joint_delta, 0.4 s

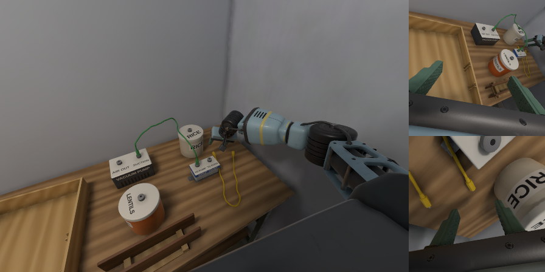R joints 79 39 -88 67 -111 51 -126, 637 -298 97, 45 8 -89, 27 94 22, 60. L joints -25 37 65 135 -81 80 -9, 271 433 304, 72 -46 -51, -35 -89 30, 110. Torso joints 519. Base. Head -20 39. Camera 89 -29 635, 73 -27 -63, -34 -94 0

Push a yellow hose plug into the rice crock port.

R508455429483394501497500 L499500499500499500500500 B500500500
